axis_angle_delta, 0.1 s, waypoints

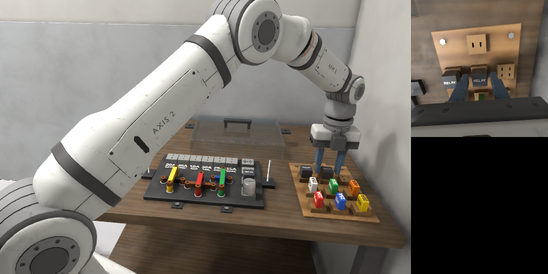R 661 -298 44, -1 -1 -100, 36 -93 0, 41. Base. Camera -94 -317 458, 80 42 -43, 47 -88 1

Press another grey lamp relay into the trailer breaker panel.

position: 0.0 0.0 -0.5; rotation: 0.81 0.38 0.45 0.4
base: 0.0 0.0 0.0
